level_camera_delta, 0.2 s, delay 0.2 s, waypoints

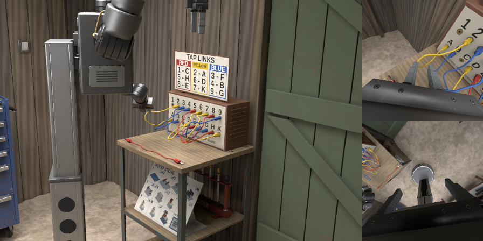R 61 66 1542, 0 100 0, 20 0 -98, 110. L -183 536 2205, 11 64 76, 99 -1 -13, 26. Base. Camera 1510, 0 26 97, 100 -2 0

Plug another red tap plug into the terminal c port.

R500500500 L496507495500491500500 B500500500
